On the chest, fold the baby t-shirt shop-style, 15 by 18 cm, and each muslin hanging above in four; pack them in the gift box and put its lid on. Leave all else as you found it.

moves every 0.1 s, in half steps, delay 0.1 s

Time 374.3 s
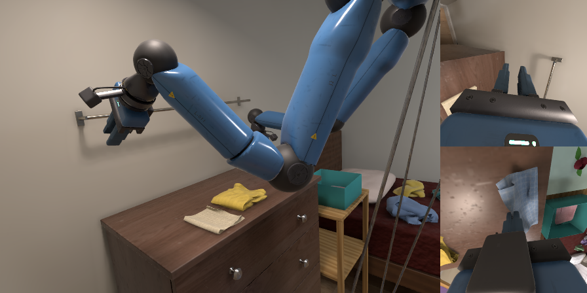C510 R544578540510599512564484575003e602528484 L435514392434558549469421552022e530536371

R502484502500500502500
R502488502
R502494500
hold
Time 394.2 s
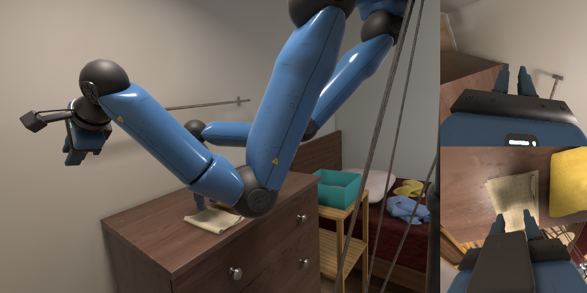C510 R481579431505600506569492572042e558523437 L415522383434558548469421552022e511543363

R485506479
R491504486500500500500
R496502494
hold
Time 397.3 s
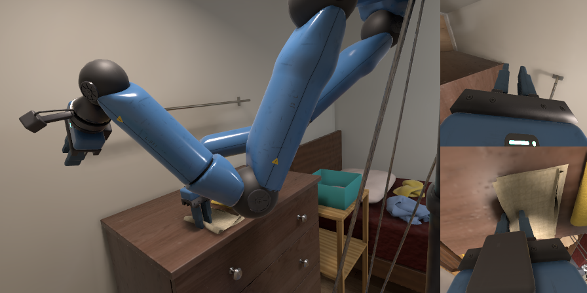C510 R478592427505600506568492573024e553517435 L415522383434558549469421552022e511543363

R510506510
R510506508504500496494
R510506510
R510506508504500496495
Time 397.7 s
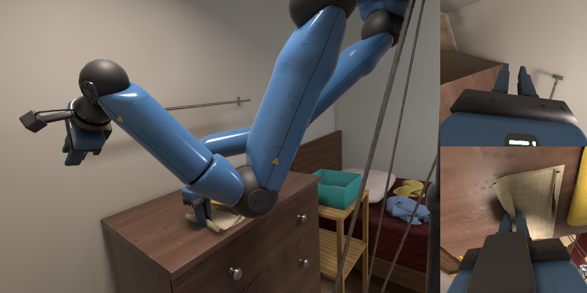C510 R479592428507599508568490572015e553517435 L415522383434558549469421552022e511543363

R510506510504500494500
R510506508504500494496
R510506510504500496500
R510506508506500496495
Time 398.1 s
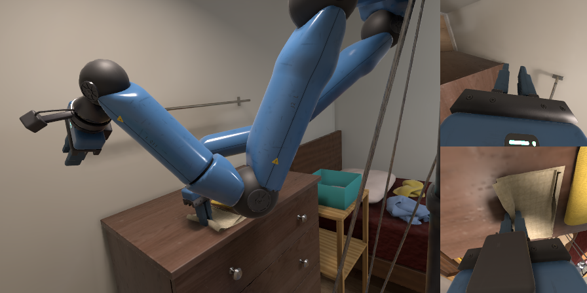C510 R480591429509599509568487572010e552516435 L415522383434558549469421552022e511543363

R508506508506500494495
R508506506504500494495
hold
hold
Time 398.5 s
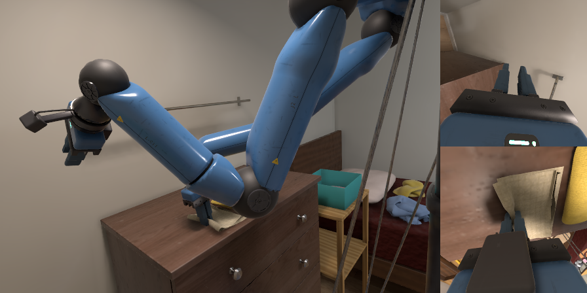C510 R480591429511599512568484572009e551514434 L415522383434558549469421552022e511543363

hold
R508504506
R508498506
R506492504
R502486502
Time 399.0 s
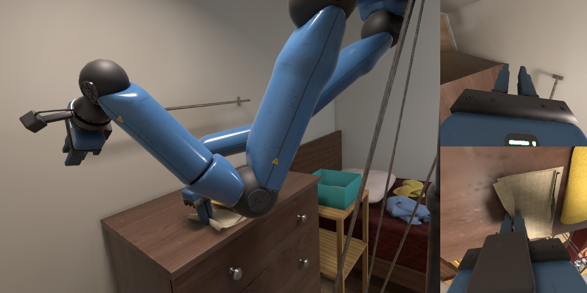C510 R481591430512599512567483572009e551515434 L415522383434558549469421552022e511543363

R500482500
R500482500
R502480500
R502478502
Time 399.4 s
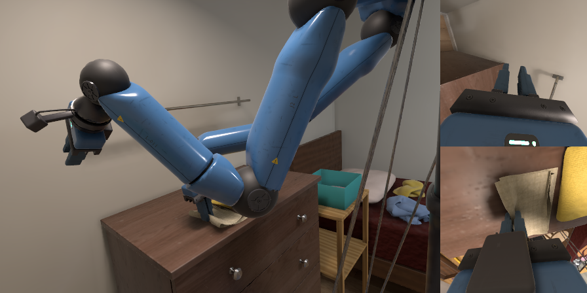C510 R481588430512598512567483572009e552516434 L415522384434558549469421552022e511543363

R502474502500500502500
R502472502
R504472504498500502500
R502470504
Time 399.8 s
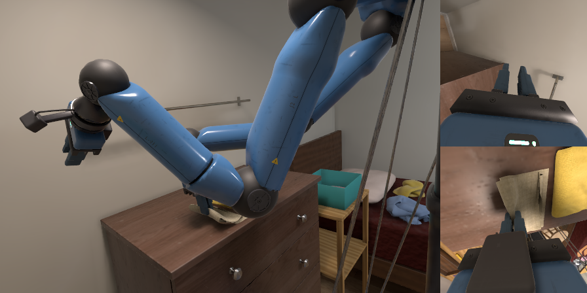C510 R482582431511599512568483572009e554519435 L415522383434558549469421552022e511543363

R502474502500500502500
R502478502500500502500
R502484502
R502488500
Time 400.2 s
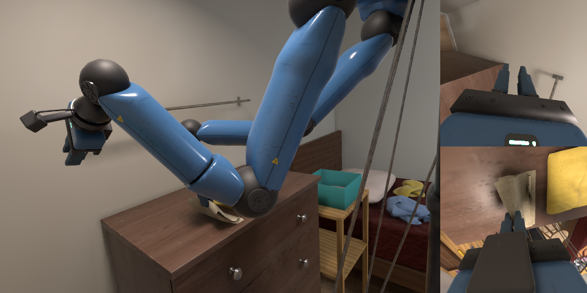C510 R482577431509599512568485572009e556521435 L415522383434558549469421552022e511543363

hold
hold
hold
hold
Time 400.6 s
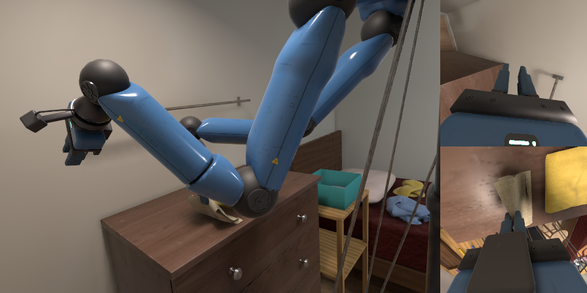C510 R482575431509599511568485572009e556521435 L415522383434558549469421552022e511543363

hold
R500486502498500504500
R500472504498500506500
R500464506498498508500
R500458506500498510500
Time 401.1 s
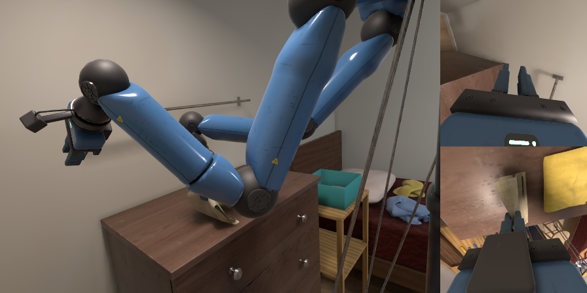C510 R482571432506599510568488572009e557522436 L415522383434558549469421552022e511543363

R500454508501500512500
R498452510499500512500
R499454514499500512500
R499460514501500512500
